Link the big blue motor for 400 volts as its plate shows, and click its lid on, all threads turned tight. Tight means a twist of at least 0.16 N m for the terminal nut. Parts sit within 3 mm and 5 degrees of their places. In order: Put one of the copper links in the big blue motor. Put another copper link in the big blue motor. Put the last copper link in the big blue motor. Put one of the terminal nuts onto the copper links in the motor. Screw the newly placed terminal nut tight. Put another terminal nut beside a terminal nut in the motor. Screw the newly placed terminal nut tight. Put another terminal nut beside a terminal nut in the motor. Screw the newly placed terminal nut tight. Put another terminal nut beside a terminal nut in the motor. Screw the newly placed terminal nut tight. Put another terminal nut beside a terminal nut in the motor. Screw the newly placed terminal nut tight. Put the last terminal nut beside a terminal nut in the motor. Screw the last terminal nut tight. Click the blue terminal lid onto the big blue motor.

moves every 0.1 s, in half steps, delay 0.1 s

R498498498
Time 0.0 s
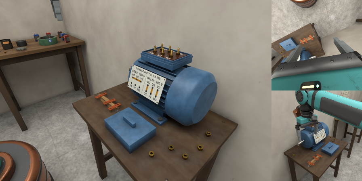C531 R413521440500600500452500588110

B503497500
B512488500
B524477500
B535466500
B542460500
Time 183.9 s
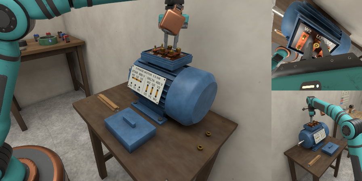C531 R537549416500600500600500503028

R498498500500356500500
R498496500500356498500
R496496499500354498500
R496496499500354498500
R498498500500354498500
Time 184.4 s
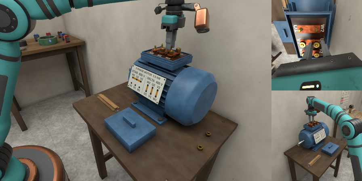C531 R537549416500600500552500586028

R498498502500360498500
R498498500500396498500
hold
R498496500500476500500
R498496500500494500500
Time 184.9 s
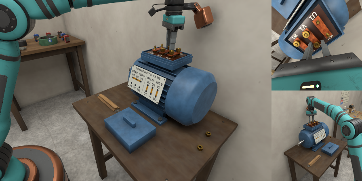C531 R537549416500600500479500598028

hold
hold
R498498502500546500472
R498498502500590500500
R498498500500628500500
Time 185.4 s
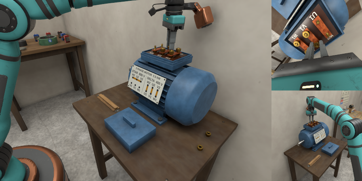C531 R537549416500600500487500599019

R498498500500640500500
R498498500500644500500
R498498502500644500500
R498498502500644500500
R498498502500644500500
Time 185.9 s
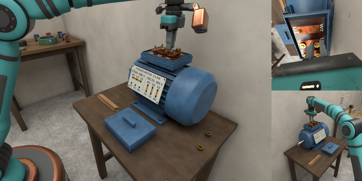C531 R537549416500600500574500567018

R498498502500644500500
R498498502500644500500
R500498502502644500500
R500498502502646500500
R500498502502646500500
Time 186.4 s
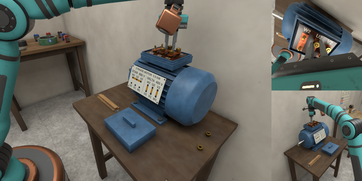C531 R537549416500600500597500475018

R500498502502630500500
R500498502502556500500
R500498502500470500510
R500498502500398500500
R500498502500366500500
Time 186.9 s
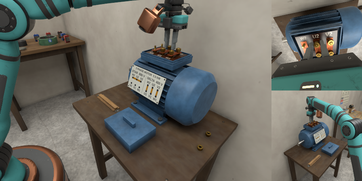C531 R537549416500600500574500433028

R498496500500356498500
R498496500500356498500
R498496500500354498500
R496498499500356500500
R496498499500354500500
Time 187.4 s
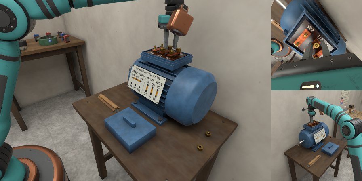C531 R537549416500600500597500525028

R496498499500356500500
R498496500500356498500
R498496502500356498500
R498496502500356498500
R498498502500370498500
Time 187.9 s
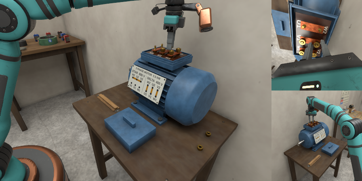C531 R537549416500600500532500595028

R498498500500444498500
R498498500500530500472
R498498500500602500500
R498498500500634500500
R498498500500644500500
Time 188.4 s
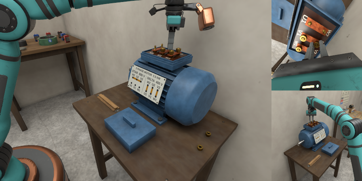C531 R537549416500600500523500597018

R498498502500644500500
R498498502500644500500
R498498502500644500500
R498498502500644500500
R498498502500646500500
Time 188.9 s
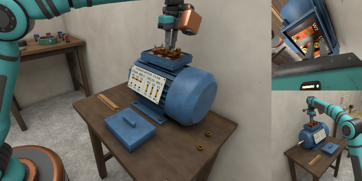C531 R537549416500600500594500534018

R500498502500646500500
R500498502500644500500
R500498502502644500500
R500498502502636500500
R500498502502600500500
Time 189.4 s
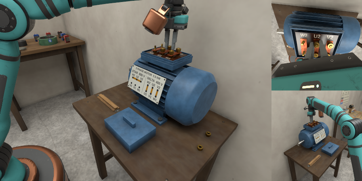C531 R537549416500600500579500439018

R500498502502558500500
hold
hold
hold
hold
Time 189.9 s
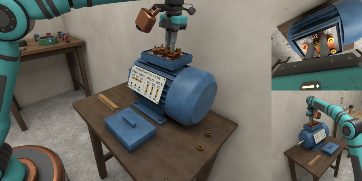C531 R537549416500600500553500415018

R498498500500500500500
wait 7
R500498500500458498510
R500498502500418498500
R500496502500380498500
R498496502500364498500
R498496500500358498500
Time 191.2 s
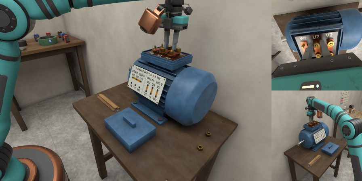C531 R537549416500600501578500437028

R498498500500356498500
R498496500498356498500
R498496500498356498500
R498496500498356498500
R496498499500356500500
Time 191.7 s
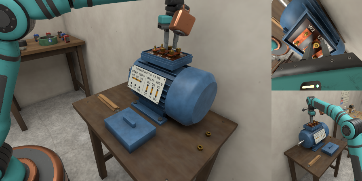C531 R537549416500600501595500530028

R496498499500356500500
R496498501500354500500
R498498502500354498500
R498498502500360498500
R498498500500428498500
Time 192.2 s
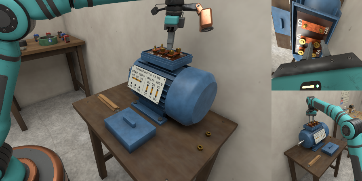C531 R537549416499600500526500597028

R498496500500514498472
R498496500500592500500
R498496500500630500500
R498496500500642500500
R498496502500644500500
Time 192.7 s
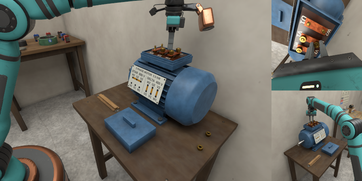C531 R537549416500600500529500596018

R498496502500646500500
R498496502500646500500
R498496502500646500500
R498496502500644500500
R500496502500644500500
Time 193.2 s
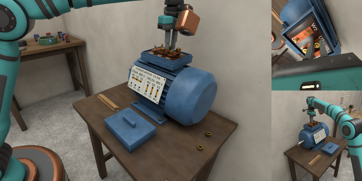C531 R537549416500600500596500528018

R500496502502644500500
R500496502502644500500
R500496502502642500500
R500496502500610500500
R500496502500566500500
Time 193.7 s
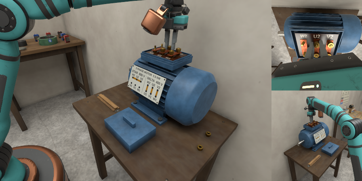C531 R537549416500600500576500435018

hold
hold
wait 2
R498498500500500500500
hold
hold
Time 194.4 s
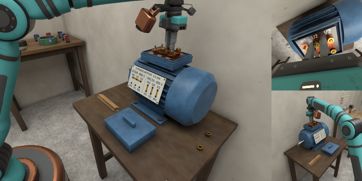C531 R537549416500600500553500416018

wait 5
R500496502502458498510
R500496502502414498500
R500496502502374498500
R498496500500358500500
R498496500498352500500
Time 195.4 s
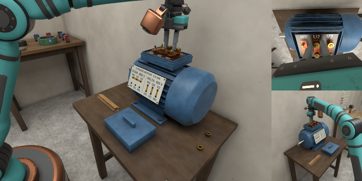C531 R537549416500600501585500447028

R498498500498350498500
R498498500500348498500
R498498500500348498500
R498496500500348498500
R498498502500348498500
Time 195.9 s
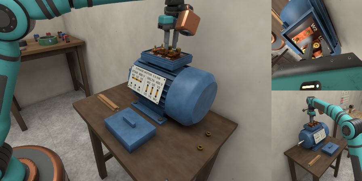C531 R537549416500600501589500546028

R496498501500348498500
R496498499500352498500
R498496500500386498500
R498496500500432498500
R498496500500472500500
